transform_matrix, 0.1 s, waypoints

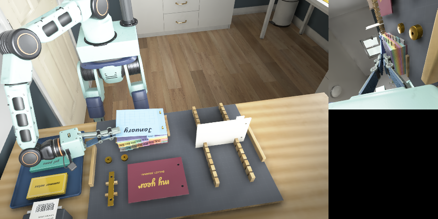R 475 29 93, -22 97 -10, -1 -11 -99, 3. Base. Camera 1020 153 745, -69 8 -72, 16 99 -5
matrix: 0.975 -0.011 -0.221 0.475 0.218 -0.109 0.970 0.029 -0.035 -0.994 -0.104 0.093; gripper: 0.003
base: 0.000 0.000 0.000

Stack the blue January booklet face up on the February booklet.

matrix: 0.975 -0.006 -0.224 0.475 0.222 -0.115 0.968 0.029 -0.031 -0.993 -0.111 0.093; gripper: 0.013
